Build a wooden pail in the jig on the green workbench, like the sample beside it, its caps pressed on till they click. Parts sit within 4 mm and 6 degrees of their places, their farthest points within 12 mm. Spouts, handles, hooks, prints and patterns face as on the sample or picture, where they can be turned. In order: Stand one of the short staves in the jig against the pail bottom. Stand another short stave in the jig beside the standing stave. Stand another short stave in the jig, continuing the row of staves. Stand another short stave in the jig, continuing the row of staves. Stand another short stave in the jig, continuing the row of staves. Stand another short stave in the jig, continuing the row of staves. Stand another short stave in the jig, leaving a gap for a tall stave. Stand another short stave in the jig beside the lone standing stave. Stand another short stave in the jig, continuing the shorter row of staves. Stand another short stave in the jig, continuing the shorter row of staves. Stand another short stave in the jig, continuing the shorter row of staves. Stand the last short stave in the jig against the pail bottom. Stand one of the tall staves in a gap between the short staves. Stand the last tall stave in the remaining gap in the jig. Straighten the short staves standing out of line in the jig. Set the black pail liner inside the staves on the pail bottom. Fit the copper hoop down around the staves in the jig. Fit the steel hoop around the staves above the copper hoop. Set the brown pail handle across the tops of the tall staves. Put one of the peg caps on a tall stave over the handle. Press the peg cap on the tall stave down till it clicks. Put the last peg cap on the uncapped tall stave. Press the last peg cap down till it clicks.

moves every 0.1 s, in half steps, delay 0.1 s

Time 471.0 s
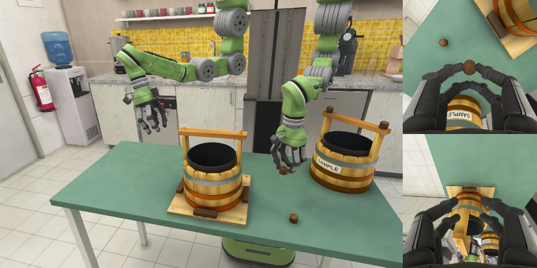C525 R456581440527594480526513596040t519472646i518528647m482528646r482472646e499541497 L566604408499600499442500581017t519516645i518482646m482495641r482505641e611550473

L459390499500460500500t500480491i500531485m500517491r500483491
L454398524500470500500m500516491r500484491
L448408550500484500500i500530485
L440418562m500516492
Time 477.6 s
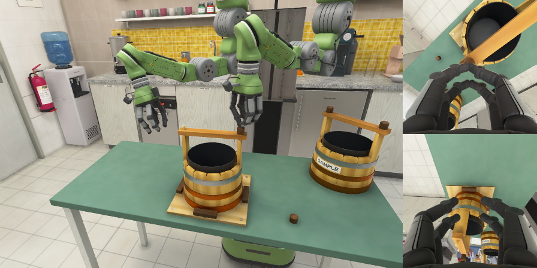C525 R456581440527594480526513596040t519472646i518528647m482528646r482472646e499541497 L531568415498600498441500581000t518502645i518493645m482495645r482505645e588526464

L505506503
L505496503
L505490503
L505490503
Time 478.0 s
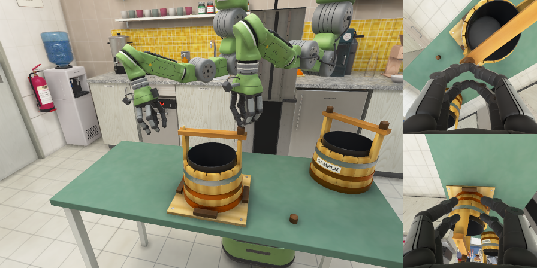C525 R456581439527594480526513596040t519472646i518528647m482528646r482472646e499541497 L531567415500600500441500581000t518503645i518493645m482495645r482505645e588525464

Li500536475
hold
hold
L502484502i500535476m500533477r500467477
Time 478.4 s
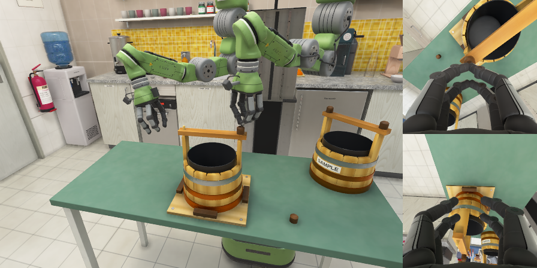C525 R456581440527594480526513596040t519472646i518528647m482528646r482472646e499541497 L532566415500600500441500581000t518503645i518493645m482495645r482505645e588524464

L502468502t500486491i500524485m500522486r500478486
L504462501t500508499i500499497m500497498r500503498
L504466501t500524501i500481501m500479501r500521501
L502478502i500477502m500477502r500524502
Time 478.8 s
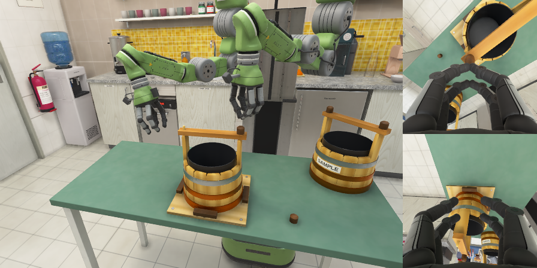C525 R456581440527594480526513596040t519472646i518528647m482528646r482472646e499541497 L532561415500600500441500581000t518507645i518494644m482494644r482506644e588521464

L502490502t500518502i500480503r500520503
hold
Li500497500m500497500
Lr500501500 B500499500
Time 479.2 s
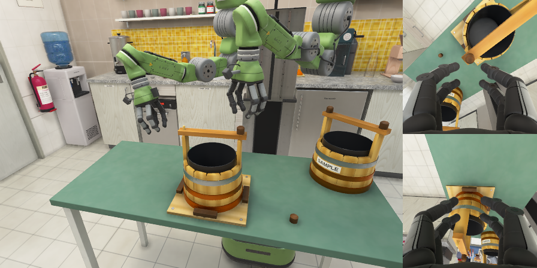C525 R456581440527594480526513596040t519472646i518528647m482528646r482472646e499541497 L532559415500600500441500581039t518528647i518473647m482473647r482528647e588518464

B500492499
Lt500499500i500501500m500501500r500499500 B500480498
B501468497
B501461496
